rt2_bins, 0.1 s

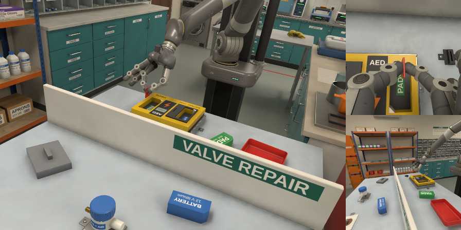R 591 -168 963, 64 -8 -77, -5 -100 6, 0, tips 0 -11 175, 30 98 176, 0 9 177, -30 98 176. Base. Camera 1512 333 1415, -81 -34 -48, -43 89 11

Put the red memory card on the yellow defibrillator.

0 123 144 130 128 128 128 255 128 128 128 128 128 128 128 128 128 128 128 128 128 128 128
